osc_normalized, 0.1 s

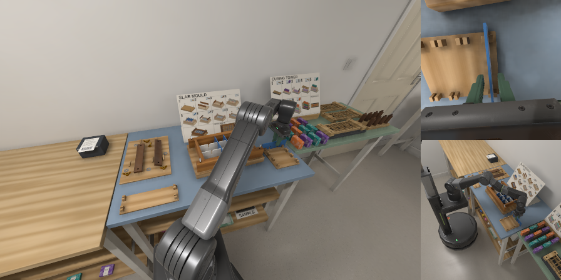R 502 -591 905, 0 0 -100, 100 0 0, 24. Base. Camera -85 -26 1490, 76 -20 -62, -26 -97 0

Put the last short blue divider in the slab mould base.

[-0.002, -0.001, -0.026, 0.000, 0.000, 0.000, 0.56, 0.000, 0.000, 0.000]
